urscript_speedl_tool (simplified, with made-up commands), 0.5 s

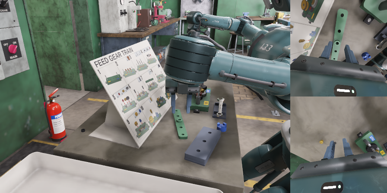R 235 287 1144, -1 100 0, 64 0 -77, 26. L 119 359 722, 0 100 0, 100 0 -5, 40. Base. Camera 1274, -1 39 92, 100 2 0

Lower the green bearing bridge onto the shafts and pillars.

right: speedl(in_tool([0.000, 0.000, 0.000, 0.00, 0.00, 0.00]), a=5)
right: rq_move(194)
left: speedl(in_tool([-0.008, -0.004, 0.019, 0.00, 0.01, -0.06]), a=5)
left: rq_move(162)
set_base([0.000, 0.000, 0.000])
